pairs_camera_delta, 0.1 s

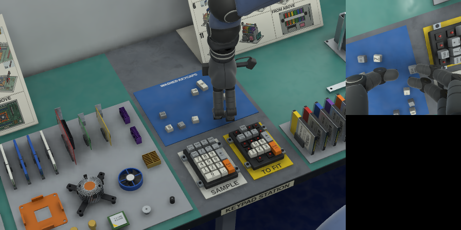R 127 -21 1526, 4 70 72, 8 71 -70, 25, tips 0 -21 159, 15 34 162, -15 20 160. Camera 1964, -3 -70 -72

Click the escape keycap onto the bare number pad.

position x=+24 y=-7 z=+6 rotation rx=+0.6 ry=+12.9 rz=+13.3 grip=-1 thumb thumb_x=+0 thumb_y=+0 thumb_z=+0 index index_x=+0 index_y=-3 index_z=-1 middle middle_x=+0 middle_y=+0 middle_z=+0
